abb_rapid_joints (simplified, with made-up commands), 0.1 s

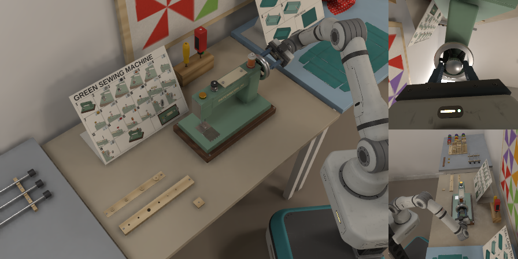R joints 82 56 82 69 108 24, 327 -495 975, 81 58 0, -56 78 -27, 48. Torso joints 458. Base. Camera 722 653 2079, -6 -61 -79, -100 10 0
MoveAbsJ [82.2,55.7,81.6,68.9,108.4,23.6], v10, fine, tool0;
g_MoveTo 48.0;
Set_torso [457.7];
Set_base [0.0,0.0,0.0];

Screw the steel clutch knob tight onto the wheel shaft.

MoveAbsJ [82.2,55.7,81.5,68.9,108.4,-6.8], v10, fine, tool0;
Set_base [-0.2,0.0,0.0];
